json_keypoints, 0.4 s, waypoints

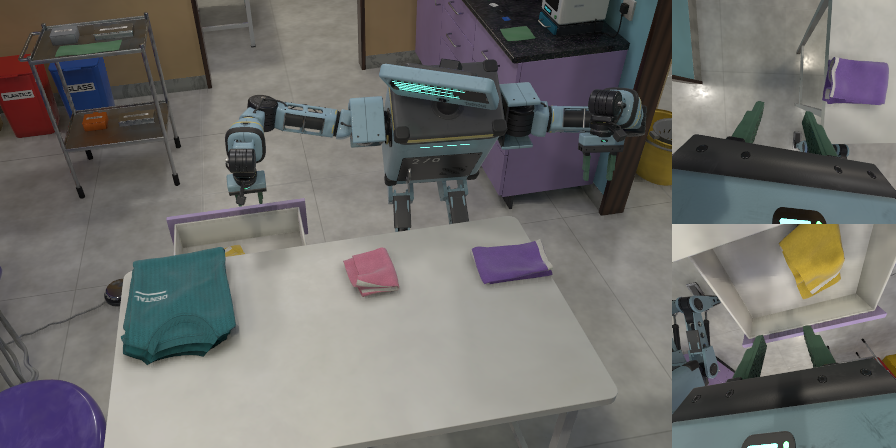R 295 -627 930, -33 -3 -94, 9 -100 0, 52. L 424 384 1028, 37 -3 -93, -9 -100 0, 55. Base. Camera 1879 -402 2172, -76 2 -65, 6 100 -5
{"right": {"points": [333.7, -623.5, 1043.8, 291.5, -591.3, 930.2, 297.7, -663.4, 930.5]}, "left": {"points": [379.7, 387.7, 1139.6, 420.5, 346.6, 1028.1, 427.2, 420.9, 1028.1]}, "base": [0.0, 0.0, 0.000]}

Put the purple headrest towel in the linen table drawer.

{"right": {"points": [380.2, -508.3, 1058.7, 380.3, -472.1, 938.7, 386.5, -544.2, 938.8]}, "left": {"points": [379.8, 387.9, 1139.6, 420.7, 346.9, 1028.1, 427.3, 421.2, 1028.1]}}
